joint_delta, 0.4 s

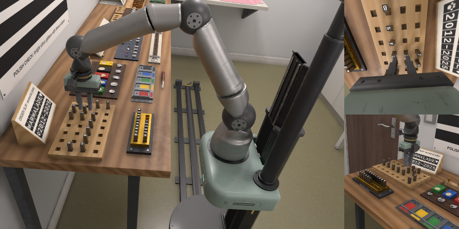R joints 11 28 9 90 -5 63 -90, 585 -36 79, -1 0 -100, 100 0 -1, 23. Torso joints 418. Base. Camera 351 772 687, -8 -79 -60, -99 1 11

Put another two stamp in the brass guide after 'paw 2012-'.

R498524499475497498500500 B500500500
